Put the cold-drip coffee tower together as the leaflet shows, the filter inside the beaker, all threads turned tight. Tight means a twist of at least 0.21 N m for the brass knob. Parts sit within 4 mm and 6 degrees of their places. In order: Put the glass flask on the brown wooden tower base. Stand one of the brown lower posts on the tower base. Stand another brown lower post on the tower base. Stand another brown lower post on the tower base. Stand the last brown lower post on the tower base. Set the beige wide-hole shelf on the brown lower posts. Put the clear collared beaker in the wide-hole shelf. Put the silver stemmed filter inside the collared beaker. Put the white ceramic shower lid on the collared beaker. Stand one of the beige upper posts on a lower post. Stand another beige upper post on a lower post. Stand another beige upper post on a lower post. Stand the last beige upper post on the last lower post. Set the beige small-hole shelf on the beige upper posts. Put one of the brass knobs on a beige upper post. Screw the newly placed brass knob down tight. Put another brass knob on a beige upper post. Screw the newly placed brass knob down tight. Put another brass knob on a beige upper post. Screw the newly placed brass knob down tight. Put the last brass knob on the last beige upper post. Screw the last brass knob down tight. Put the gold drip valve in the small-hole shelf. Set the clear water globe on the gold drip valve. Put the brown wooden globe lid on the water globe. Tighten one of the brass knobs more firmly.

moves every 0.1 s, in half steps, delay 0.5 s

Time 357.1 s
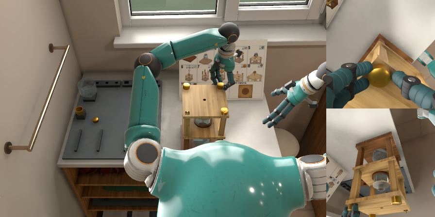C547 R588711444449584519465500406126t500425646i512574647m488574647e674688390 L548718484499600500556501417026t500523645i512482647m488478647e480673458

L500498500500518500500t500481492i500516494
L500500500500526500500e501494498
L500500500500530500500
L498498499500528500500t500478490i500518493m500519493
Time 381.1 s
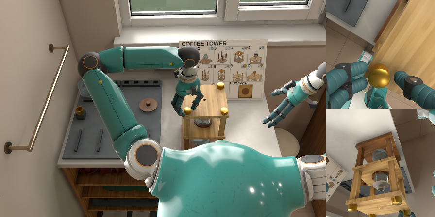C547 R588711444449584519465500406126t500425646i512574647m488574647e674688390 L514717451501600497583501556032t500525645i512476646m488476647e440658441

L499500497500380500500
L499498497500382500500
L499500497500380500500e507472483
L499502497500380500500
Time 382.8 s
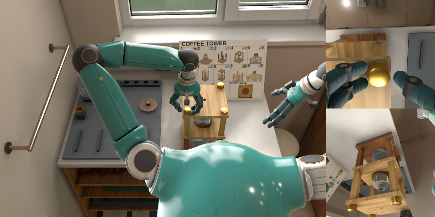C547 R588711444449584519465500406126t500425646i512574647m488574647e674688390 L513717450501600503401501510030t500524645i512476646m488477647e441643431

Lt500492497i500506498m500509497
L500500500500508500500
L499500502500550500500t500492497i500507498
L499502502500594500500e490518508
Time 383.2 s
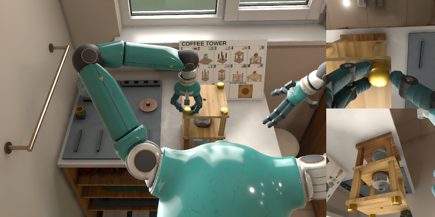C547 R588711444449584519465500406126t500425646i512574647m488574647e674688390 L513717450501600503401501510021t500519646i512481647m488481647e441643431

L499502502500614500500
L501500503500618500500t500491497i500507498m500509498
L501502503499618502500t500490496i500508497m500510497
L501500503500620500500t500488496i500509497m500511497e496522514
L501500503500620500500
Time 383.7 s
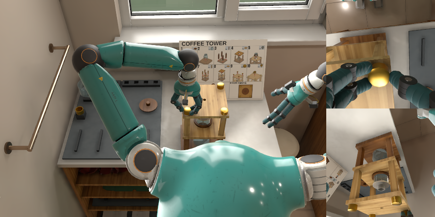C547 R589711444449584519465500406126t500425646i512574647m488574647e674688390 L513717450502600503403501526020t500519645i512482646m488482646e441644432

L502500501500620500500
L502502501500620500500m500511496e504520516
L502502501500618500500
L502500501500618500500
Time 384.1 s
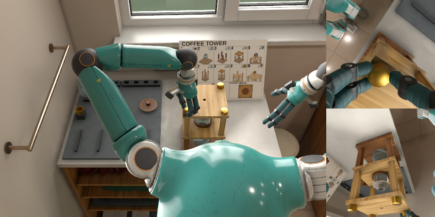C547 R588711444449584519465500406126t500425646i512574647m488574647e674688390 L513717451503600501457501590019t500518645i512482646m488482647e439650435

L503500499500620500500e507520516
L503502499500620500500
L503500499500620500500
L501500498500618500500e506518513
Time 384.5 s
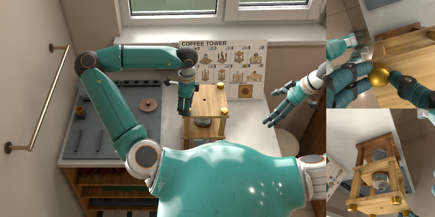C547 R588711444449584519465500406126t500425646i512574647m488574647e674688390 L514717451503600498544501590019t500518645i512482646m488482647e439655438

L501502498501620498500
L499502497501620498500
L499500497500620500500e503518511
L498500499500620500500
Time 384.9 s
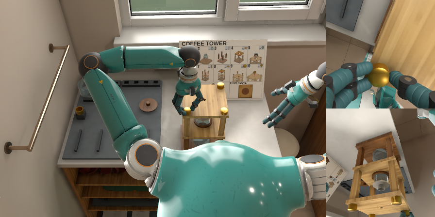C547 R588711444449584519465500406126t500425646i512574647m488574647e674688390 L514717450500600496598501521019t500518645i512482646m488482647e440659442

L498500499500618500500
L498500499500620500500e500520507
L498502499500620500500
L497502498500620500500
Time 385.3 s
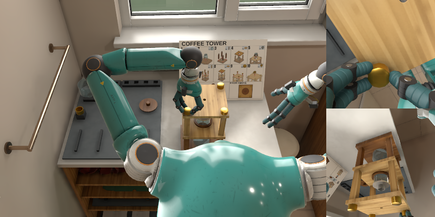C547 R588711444449584519465500406126t500425646i512574647m488574647e674688390 L514717450498600498578500437019t500518645i512482646m488482647e441664445

L496500500500618500500e497522505
L497500501502618501500
L497500501502612501500
L499500502500570500500
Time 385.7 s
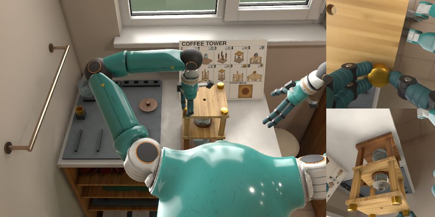C547 R588711444449584519465500406126t500425646i512574647m488574647e674688390 L514717450497600501500501400019t500518645i512482646m488483647e442668447

L499498502500516500500t500491497i500507498m500508498
L500498500500454500500t500497499i500502499m500503499e500482496
L503498499500406500500t500501500i500499500m500499500
L503500499500384500500t500502500i500498500m500498500
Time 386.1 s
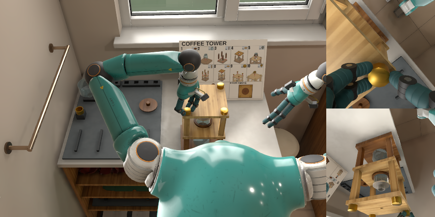C547 R588711444449584519465500406126t500425646i512574647m488574647e674688390 L513717450499600503422501438019t500518645i512482646m488483647e441673448

L503500499498380499500t500503500i500497500m500497500e504474493
L502500501498380499500t500504500i500496500m500496500
L503500502500382500500t500505500i500495500m500496500
L503500502500382500500t500503500i500497500e501476491
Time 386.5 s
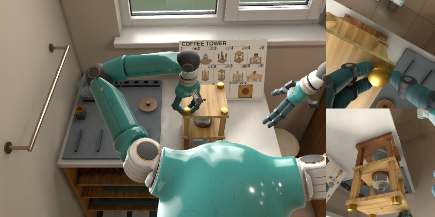C547 R588711444449584519465500406126t500425646i512574647m488574647e674688390 L513717450499600503413501451019t500519645i512482646m488482647e441674448

L502500501500382500500i500498500
L501500503500380500500
L501500503500380500500e495478488
L499500502500380500500
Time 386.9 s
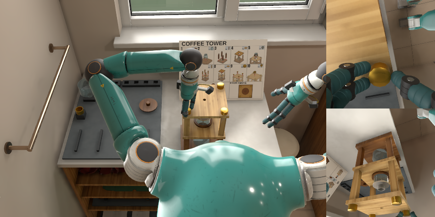C547 R588711444449584519465500406126t500425646i512574647m488574647e674688390 L514717450497600501483500401026t500522645i512479646m488479647e442669447

L499500502500382500500
L499500502500380500500e493478484
L499500502502380501500
L499500502502380501500
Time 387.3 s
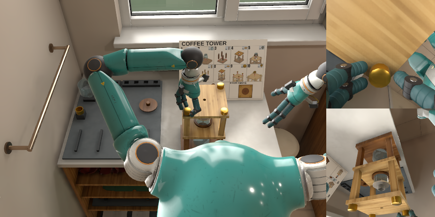C547 R588711444449584519465500406126t500425646i512574647m488574647e674688390 L514717450497600498566500425032t500525646i512476647m488476647e442665445

L497502501500382500500
L497498501500380500500e492476482
L498498499500382500500
L498500499500382500500
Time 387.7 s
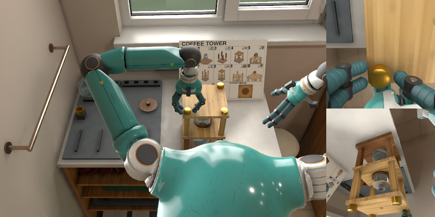C547 R588711444449584519465500406126t500425646i512574647m488574647e674688390 L514717451499600496600501505032t500525646i512476647m488476647e441660442

L497500498500380500500e497476482
L498500499500382500500
L498500499500380500500
L499500497500380500500
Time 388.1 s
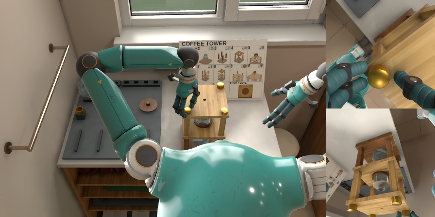C547 R588711444449584519465500406126t500425646i512574647m488574647e674688390 L514717451502600497558501581032t500525646i512476647m488476647e439655439

L499500497500382500500e510470483
L499500497500382500500
L502500497500388500500
L501500498500430500500
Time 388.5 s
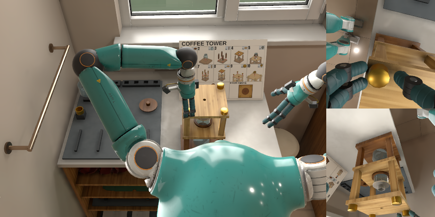C547 R588711444449584519465500406126t500425646i512574647m488574647e674688390 L513717451503600500473501596032t500525646i512476647m488476647e439650435

hold
L500500500500496500500
hold
hold
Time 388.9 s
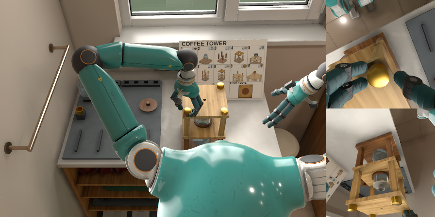C547 R588711444449584519465500406126t500425646i512574647m488574647e674688390 L513717450502600503408501539032t500525646i512476647m488476647e441645432

L500498500t500498500i500503500m500502500
Lt500496499m500504499
Lt500497500
Lt500495500i500505500m500506500
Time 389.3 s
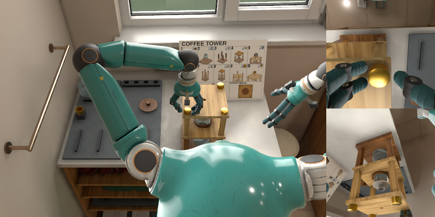C547 R588711444449584519465500406126t500425646i512574647m488574647e674688390 L513717450501600503400501509032t500525646i512476647m488476647e442643431

Li500505500
Lt500496500i500505500m500504500
Lt500501500i500505500m500499500
L498500499t500496499i500502499m500504499
Lt500491497i500506498m500508498
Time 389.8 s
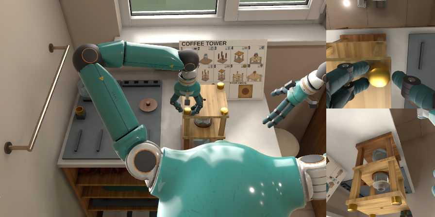C547 R588711444449584519465500406126t500425646i512574647m488574647e674688390 L513717450501600503400501509027t500522645i512478647m488479646e442643431

Lt500488496i500507497m500510497
Li500508497
L500500500500508500500t500489496i500509497m500511496
L499500502500550500500t500489496
L499500502500594500500t500488496
L498502503500614500500e488524512
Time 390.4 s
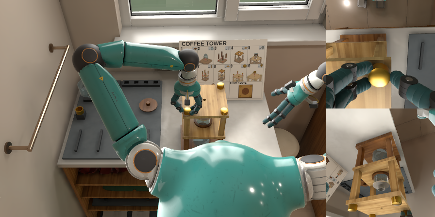C547 R588711444449584519465500406126t500425646i512574647m488574647e674688390 L513717450501600503400501509020t500519645i512482647m488482647e442643431

L500502504500620500500t500487495i500509497m500512496
L501500503500620500500
L501500503500620500500e496522514
L501500503500620500500
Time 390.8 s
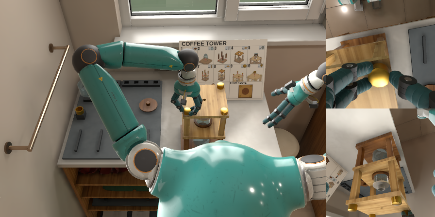C547 R589711444449584519465500406126t500425646i512574647m488574647e674688390 L513717450502600503406501534019t500519645i512483646m488482647e441644432

L502500501500620500500
L502502501500620500500e504520516
L502502501500620500500
L503500499500620500500
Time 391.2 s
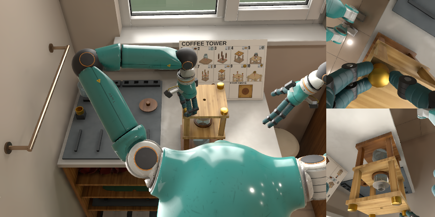C547 R588711444449584519465500406126t500425646i512574647m488574647e674688390 L513717451503600500467501594019t500518645i512483646m488482647e439650435

L503500499500620500500e507520516
L503500499500618500500
L503500499500618500500
L501502498500620500500e506518513
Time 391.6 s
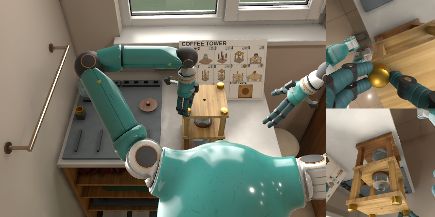C547 R588711444449584519465500406126t500425646i512574647m488574647e674688390 L514717451502600497553501585019t500518645i512483646m488482647e439654438

L501500498501620498500
L499500497500620500500
L499500497500620500500e505520512
L498500499500620500500
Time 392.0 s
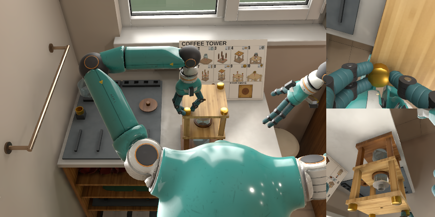C547 R588711444449584519465500406126t500425646i512574647m488574647e674688390 L514717450499600496599501512019t500518645i512483646m488482647e440659442

L498500499500620500500
L498500499500620500500e500520507
L498502499500618500500
L498500499500620500500
